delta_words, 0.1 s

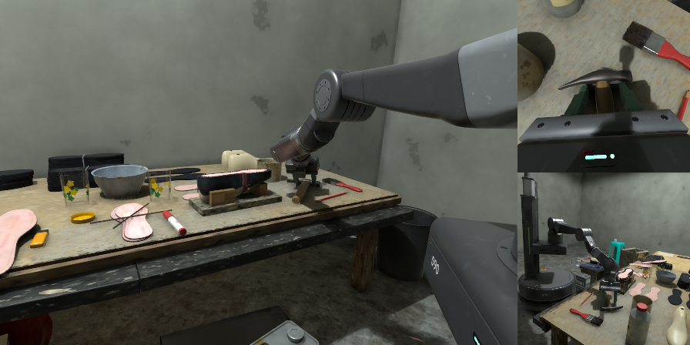R 186 299 1079, 26 79 55, 94 -7 -35, 53. Camera 319, 1 24 97, 100 -3 0

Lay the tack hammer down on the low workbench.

R near 1
